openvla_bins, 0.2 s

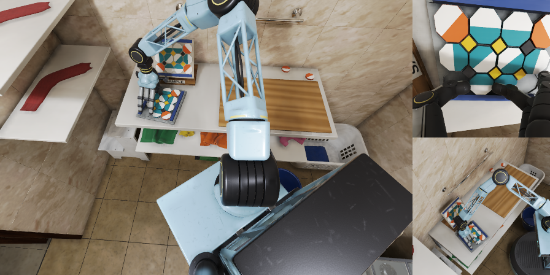R -290 -232 1074, -2 52 85, -23 83 -51, 41, tips 0 -33 158, 30 119 162, 0 31 161, -30 118 162. Camera 853, 0 -48 -88

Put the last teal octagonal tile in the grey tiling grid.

128 128 128 128 128 128 64 128 127 129 128 128 128 128 129 128 128 128 128
